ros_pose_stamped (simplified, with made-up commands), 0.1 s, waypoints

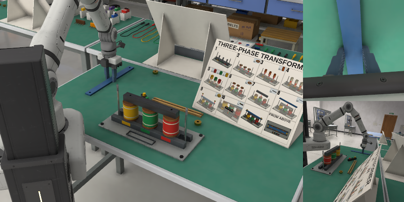R 556 -265 813, 0 0 -100, -70 -71 0, 32. Base. Camera -971 -178 1620, 84 -16 -52, -18 -98 0
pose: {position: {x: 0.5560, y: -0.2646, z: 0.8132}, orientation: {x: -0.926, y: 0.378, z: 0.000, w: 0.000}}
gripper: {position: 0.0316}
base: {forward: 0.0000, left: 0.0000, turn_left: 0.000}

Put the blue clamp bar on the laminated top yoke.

pose: {position: {x: 0.5469, y: -0.2675, z: 0.8299}, orientation: {x: -0.925, y: 0.380, z: 0.000, w: 0.000}}
gripper: {position: 0.0208}
base: {forward: -0.0001, left: 0.0000, turn_left: 0.000}
